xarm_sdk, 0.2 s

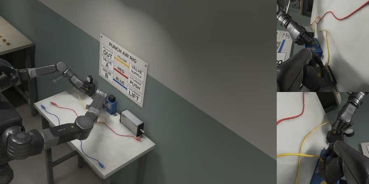R 688 58 42, 45 -2 -89, 3 100 -1, 0, tips 17 36 106, 19 55 109, 7 45 63, -10 43 57, -22 42 52. L 686 245 45, 60 -1 -80, 2 100 0, 0, tips 18 -36 107, 18 -56 109, 7 -44 63, -10 -43 56, -22 -42 51. Base. Camera -330 -1275 1400, 57 57 -59, 75 -65 10
right.set_servo_cartesian([688.2, 57.6, 42.5, -179.5, 26.6, 178.6])
right.set_gripper_position(0)
right.move_thumb(17.3, 36.2, 106.1)
right.move_index(18.6, 55.0, 108.6)
right.move_middle(6.6, 44.7, 63.4)
right.move_ring(-10.1, 42.6, 56.6)
right.move_little(-21.8, 41.7, 51.7)
left.set_servo_cartesian([685.5, 244.7, 44.8, -179.8, 36.9, 178.8])
left.set_gripper_position(0)
left.move_thumb(18.2, -35.9, 107.1)
left.move_index(18.5, -55.5, 109.0)
left.move_middle(6.9, -44.4, 63.2)
left.move_ring(-9.8, -42.9, 56.2)
left.move_little(-21.7, -41.9, 50.7)
base.move(0.0, 0.0, 0.0)

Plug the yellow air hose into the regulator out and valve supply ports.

right.set_servo_cartesian([687.9, 57.7, 42.6, -179.5, 26.6, 178.7])
right.set_gripper_position(3)
right.move_thumb(17.5, 39.2, 105.1)
right.move_index(18.8, 51.8, 106.6)
right.move_middle(6.6, 43.8, 66.5)
right.move_ring(-10.2, 42.0, 59.0)
right.move_little(-20.9, 40.6, 53.7)
left.set_servo_cartesian([685.3, 244.4, 44.6, -179.9, 36.8, 178.8])
left.move_thumb(17.8, -39.4, 105.0)
left.move_index(19.4, -51.0, 106.5)
left.move_middle(5.9, -44.4, 65.7)
left.move_ring(-9.8, -41.9, 58.2)
left.move_little(-21.3, -40.9, 53.3)
base.move(0.0, 0.1, 0.0)
